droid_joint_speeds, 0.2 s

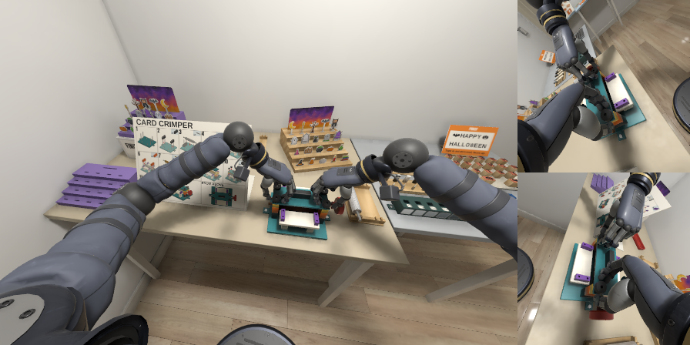R joints 72 45 -65 106 93 -70 -20, 494 -97 113, -1 -1 -100, 23 97 -1, 30, tips 15 24 124, 24 69 125, 7 69 125, -10 40 64, -22 39 58. L joints 61 34 -51 108 82 -82 -15, 476 53 114, 0 1 -100, -19 98 1, 30, tips 14 -24 124, 24 -70 126, 7 -69 125, -9 -40 64, -21 -40 58. Torso joints 654. Base. Camera 131 21 522, 72 18 -67, 25 -97 0

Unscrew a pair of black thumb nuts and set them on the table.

[-0.29, 0.04, 0.27, 0.75, -1.58, -0.19, 2.56, 0.69, 0.000, 0.000, 0.000, 0.000, 0.000, 0.000, 0.000, 0.000, 0.000, 0.000, 0.000, 0.007, 0.000, 0.000, 0.000, 0.22, -0.33, -0.05, -0.81, 0.94, -0.61, -2.04, 0.68, 0.000, 0.000, 0.000, 0.000, 0.000, 0.000, 0.000, 0.000, 0.000, -0.005, 0.000, 0.004, 0.000, 0.000, 0.006, -0.008, 0.000, 0.000, 0.00]
